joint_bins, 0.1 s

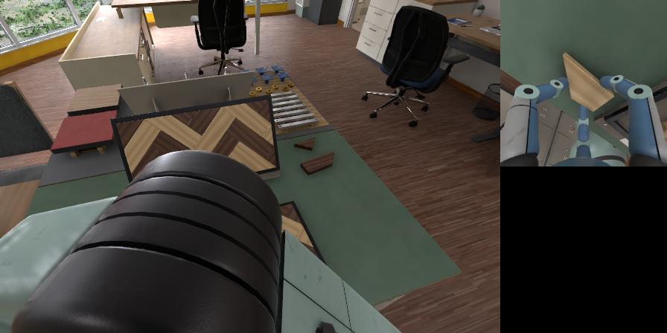R joints -66 32 95 -10 51 143, 187 480 24, -5 -1 -100, 32 -95 0, 54, tips 0 -33 146, 32 18 147, -31 17 146. Torso joints 171. Base. Camera 57 188 601, 66 -19 -72, -27 -96 0

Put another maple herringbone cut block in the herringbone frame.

128 124 129 128 131 125 71 128 128 128 128 128 128 128 128 128 128 128 128 128
